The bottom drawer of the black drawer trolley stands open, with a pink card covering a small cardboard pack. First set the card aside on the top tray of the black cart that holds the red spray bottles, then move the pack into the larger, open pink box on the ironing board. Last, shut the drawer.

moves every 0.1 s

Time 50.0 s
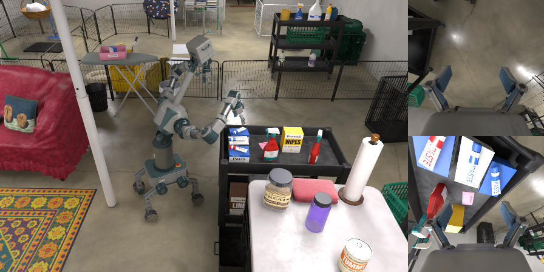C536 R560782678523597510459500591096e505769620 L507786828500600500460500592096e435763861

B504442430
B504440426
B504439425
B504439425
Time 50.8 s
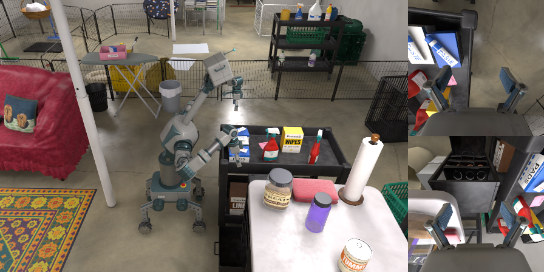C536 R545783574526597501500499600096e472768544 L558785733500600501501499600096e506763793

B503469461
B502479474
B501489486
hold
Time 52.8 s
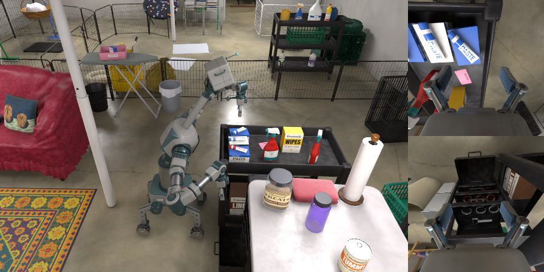C536 R525842567513599500507500600096e456808522 L562786718500600500508500600096e517763776

R494552502e490530502
R495552502e489524503
R496552501e491521504
R496552501499500499500
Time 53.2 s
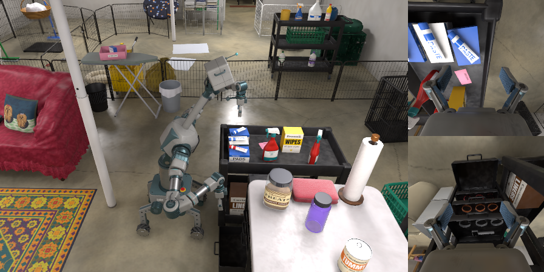C536 R523866567512599500507499600096e451822523 L562786718500600500508500600096e517763776

R495552500
R494551500500500498500
R493551500500500497500
R491552501
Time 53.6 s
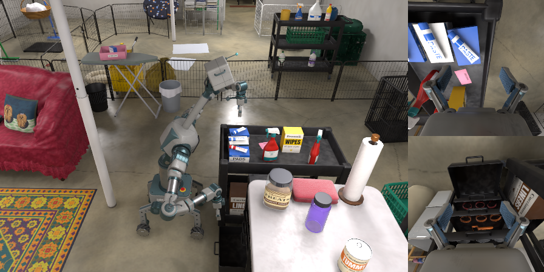C536 R521887568515599500507499600096e445831526 L562785718500600500508500600096e517763776

R490551501499500498500
R489551501499500497500e487521509
R488551500499500497500e483526512
R487551500500500497500e484527515
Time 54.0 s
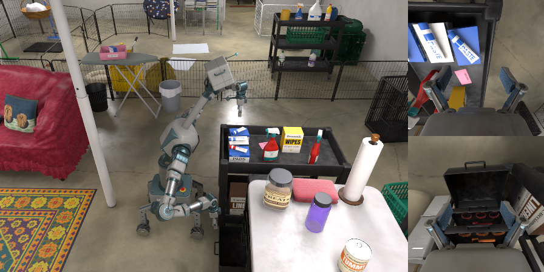C536 R516913568518598499507500600096e439839530 L562785718500600500508500600096e517763776

R486550501500500496500e483525516
R485549501499500496500e483526518
R483549501499500496500e483526520
R483549502500500497500e484525521
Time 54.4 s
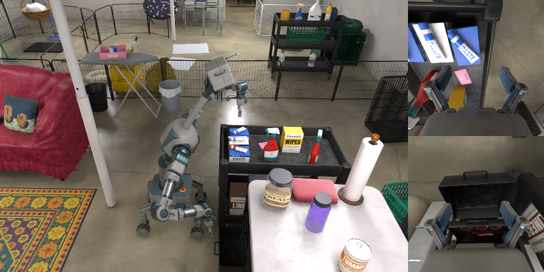C536 R510935569523597499506500600096e431850537 L562786718500600500508500600096e517764776

R484545502500500497500
R485539501499500497500
R488530501499500497500
R492521501
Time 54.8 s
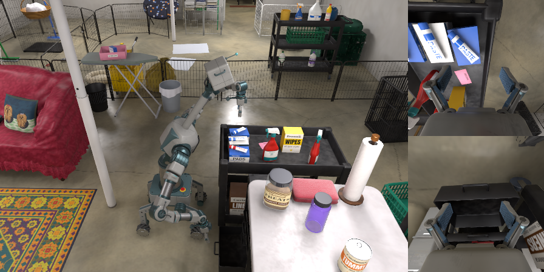C536 R505951569527596498506500600096e426857545 L562786718500600500508500600096e517763776

R495510500500500499500
hold
hold
R500498500
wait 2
R500499500
hold
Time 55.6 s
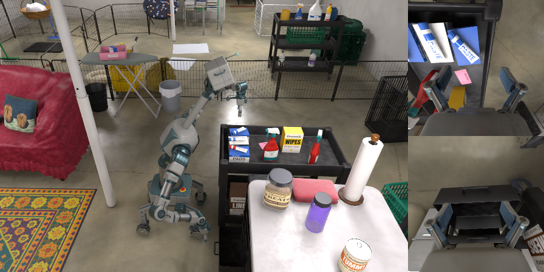C536 R504954569527596498506500600096e425859546 L562786718500600500508500600096e517763776

R500499500
hold
R500498500
hold
R500506500500500499486
R500519500500500498500
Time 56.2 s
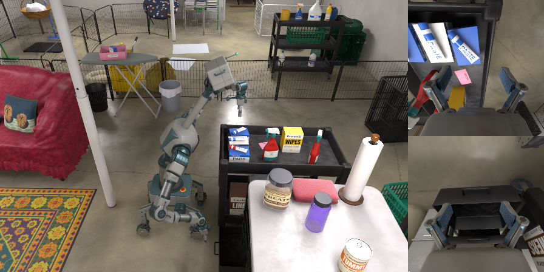C536 R504955569528596498506500600096e426859546 L562786718500600500508500600096e517763776

R500531501500500497467e501521519
R500537501499500496500
R499540502499500496472
R500540501500500496500e507524526
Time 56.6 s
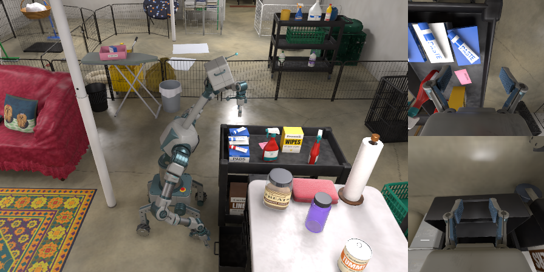C536 R504974569533594498506500600047e427869555 L562786718500600500508500600096e517763776

R502538501500501496476e508525528
R505533501499501496500e512522525
R509524500499500497493e515517517
R515511499
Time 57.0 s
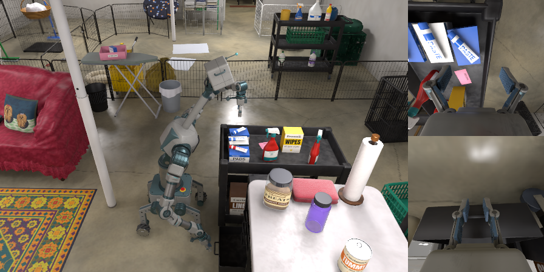C536 R507987569538593497507500600030e431878565 L562786718500600500508500600096e517763776

R519503499500500499500
R522499499500500498500
R525498498500500498500
R533497498500500497500
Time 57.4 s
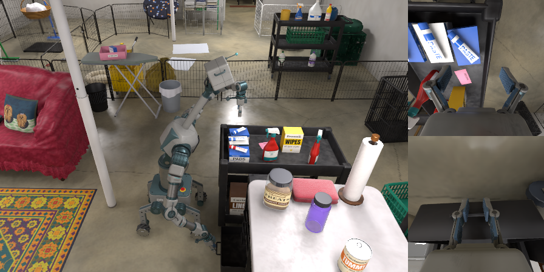C536 R518988568540592498507500600030e439880566 L562786718500600500508500600096e517764776

R538497498499500497500
R539497498499500497500e534504500
R539497497500500497500
R539497497500500496500
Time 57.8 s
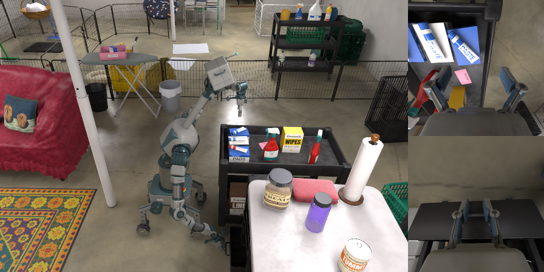C536 R533988567543590497507500600030e453882566 L562786718500600500508500600096e517763776

R538497497500500496500e536501502
R538497497500500497500e539498502
R536497497500501497500e539496502
R530497498
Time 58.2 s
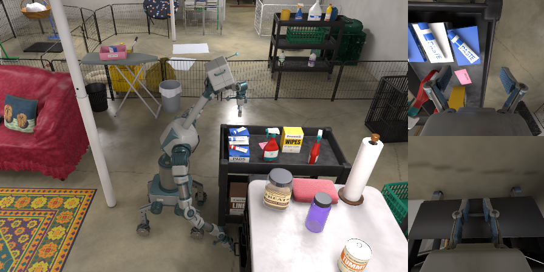C536 R549988566548588497507500600030e468882567 L562786718500600500508500600096e517763776

R522497499500500498500
R516496500
R512497500500500499500
R511497500500500499500e518496503
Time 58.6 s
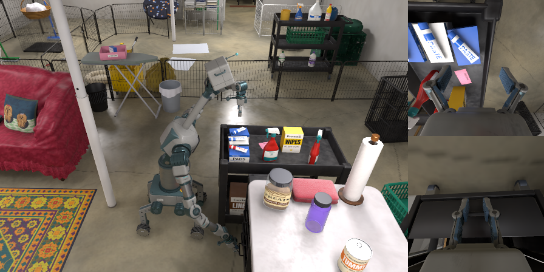C536 R558988565549587497507500600030e477881569 L562786718500600500508500600096e517763776

R510497500500500499500e518495502
R509497499e516496503
R507496499500500499500e512497503
hold
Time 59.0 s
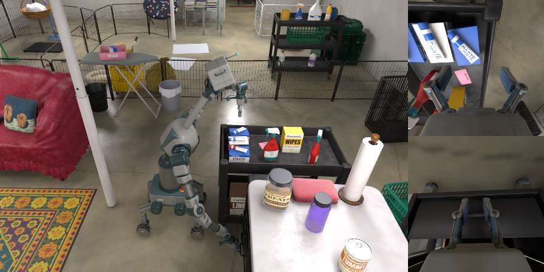C536 R560989565549587497506500600030e482879569 L562786718500600500508500600096e517764776

hold
hold
hold
R490492503
R475489504501501499507
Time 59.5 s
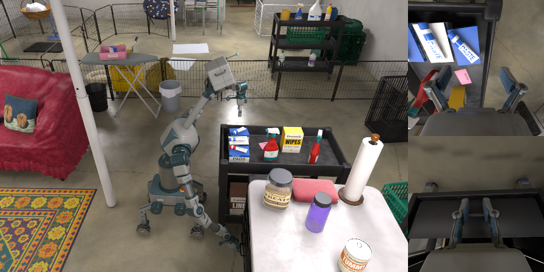C536 R559988565550587497506500600030e479879568 L562786718500600500508500600096e517763776

R461484504501501502500
R459478503500501503523
R462469502500501505500
R466460502501500507527
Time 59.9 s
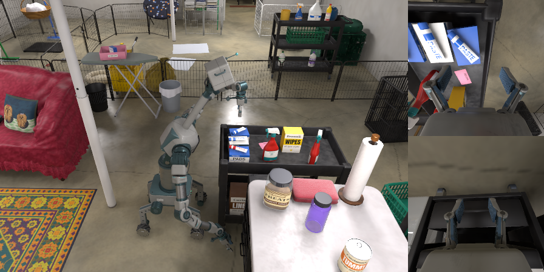C536 R543978567546589496507500600054e460876557 L562786718500600500508500600096e517763776

R470453502501500509500
R471451502501500510527
R475454502501500510500
R478459502501500509516
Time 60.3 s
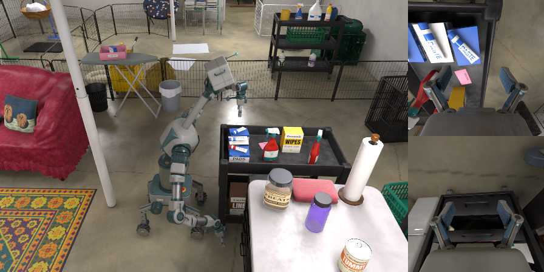C536 R532958568534594497508500600088e452863542 L562786718500600500508500600096e517763776

R482466501501500508500
R486475501501500506500
R491486501
R496495500
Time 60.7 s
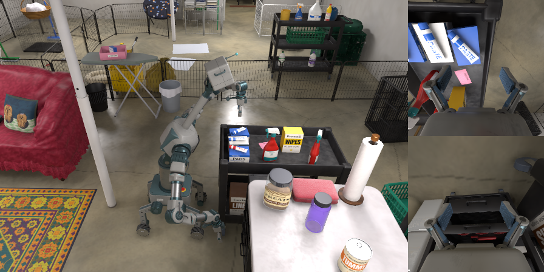C536 R526948568526596498508500600096e452854536 L562786718500600500508500600096e517763776

hold
hold
hold
hold
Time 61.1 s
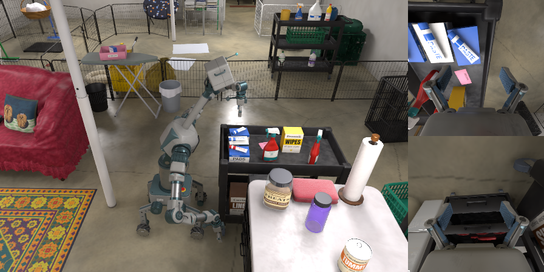C536 R526948568526597499508499600096e452854536 L562786718500600500508500600096e517763776

hold
hold
hold
hold
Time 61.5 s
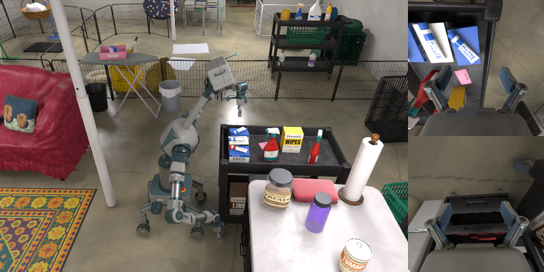C536 R526948568526597499508499600096e452854536 L562786718500600500508500600096e517763776

done
